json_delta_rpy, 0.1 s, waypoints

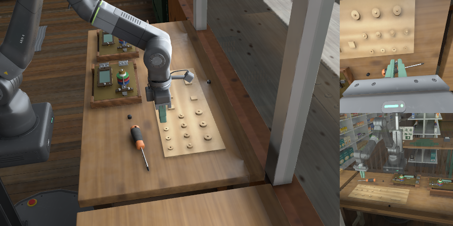R 570 -180 102, 0 0 -100, -1 -100 0, 8. Base. Camera 479 -1080 815, 10 79 -61, 99 -16 -4

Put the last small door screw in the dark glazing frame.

{"arm": {"position": {"x": -27.0, "y": 69.4, "z": 16.8}, "rotation": {"roll": -0.6, "pitch": 0.4, "yaw": -0.1}, "grip": 0.05}, "base": {"forward": 0.0, "left": -0.2, "turn_left": 0.0}}
